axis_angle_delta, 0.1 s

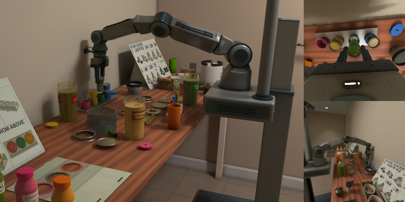R 750 65 126, 1 0 -100, -3 -100 0, 41. Base. Camera -125 1772 569, 31 -91 -28, -94 -33 3

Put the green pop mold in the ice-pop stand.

position: -0.1 0.0 -1.7; rotation: 0.67 -0.66 -0.34 0.1; gripper: 3.8
base: 0.0 0.0 0.0
